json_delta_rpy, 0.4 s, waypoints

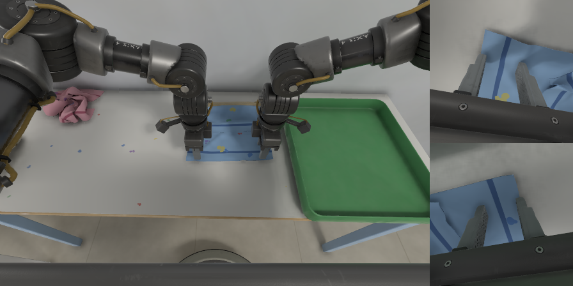R 480 -147 26, 0 0 -100, -100 3 0, 40. L 479 54 25, 0 0 -100, 100 -2 0, 41. Base. Head 0 55. Camera 122 0 567, 57 0 -82, 0 -100 0

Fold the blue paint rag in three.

{"right": {"position": {"x": -0.3, "y": 0.2, "z": -10.0}, "rotation": {"roll": 0.0, "pitch": 0.0, "yaw": 0.2}}, "left": {"position": {"x": 0.0, "y": -0.3, "z": -9.6}, "rotation": {"roll": 0.0, "pitch": 0.0, "yaw": -0.2}}}
